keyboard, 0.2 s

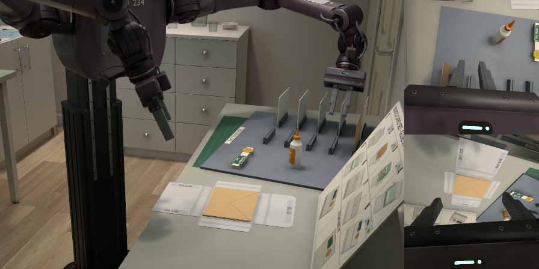R -73 396 1101, 39 92 4, -11 0 99, 110. L 388 453 1392, -24 82 -52, -93 -4 36, 24. Base. Camera 600, 1 36 93, 100 -2 0

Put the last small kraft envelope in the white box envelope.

L> d14 r4 w18 l2
